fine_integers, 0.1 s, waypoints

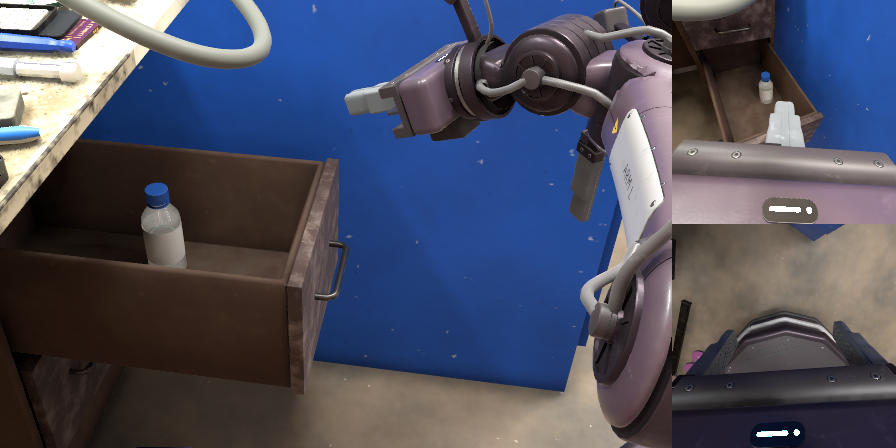R 355 -86 514, 3 -3 -100, -19 -98 3, 110. L 533 119 599, 85 26 -46, 29 -96 0, 0. Camera 3 536 967, 64 -47 -61, -59 -81 1
35525,-8562,51364,30959,-2955,511,11000,53333,11920,59868,-25297,-3765,-15466,0

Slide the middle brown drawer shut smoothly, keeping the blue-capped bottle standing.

35524,-8561,48364,30986,-2869,483,11000,53333,11920,56868,-25299,-3771,-15461,0
